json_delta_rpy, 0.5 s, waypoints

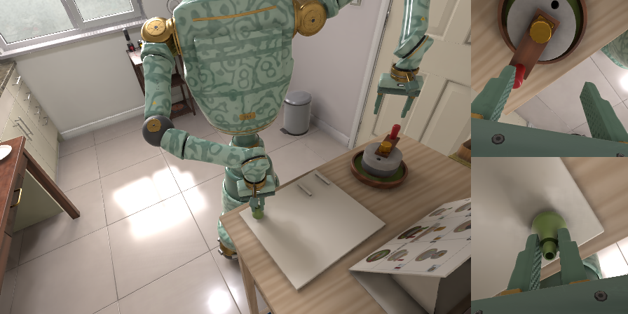R 411 -29 51, 0 0 -100, -1 -100 0, 19. L 277 457 246, -1 -1 -100, -54 -84 1, 69. Base. Camera 928 -99 738, -75 3 -66, 14 98 -11

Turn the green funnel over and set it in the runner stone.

{"right": {"position": {"x": 0.0, "y": 0.9, "z": 41.4}, "rotation": {"roll": 0.5, "pitch": 0.0, "yaw": 0.0}, "grip": 0.15}, "left": {"position": {"x": 0.0, "y": -0.1, "z": 0.1}}, "base": {"forward": 0.0, "left": 0.1, "turn_left": 0.0}}
